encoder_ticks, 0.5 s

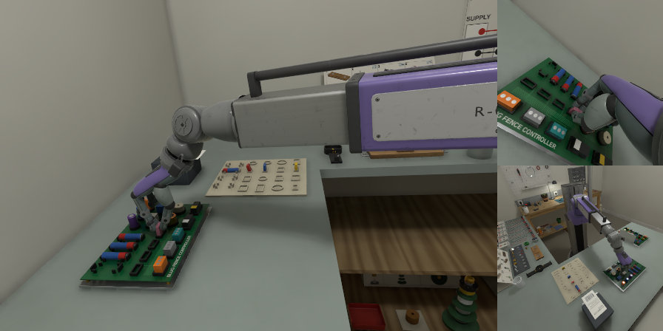R joints 3 85 153 14 -51 -22, 782 15 46, -1 3 -100, 97 24 -1, 3, tips 15 39 122, 23 56 122, 6 56 123, -8 28 65, -17 31 57. Torso joints 649. Base. Camera 380 432 376, 37 -85 -38, -93 -36 -10
2081,3019,153,2212,1467,1800,3,15,39,122,23,56,122,6,56,123,-8,28,65,-17,31,57,649,0,0,2048

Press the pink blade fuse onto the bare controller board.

2081,3005,154,2214,1479,1796,0,18,66,108,21,43,117,5,42,116,-8,29,63,-17,31,58,649,0,0,2048
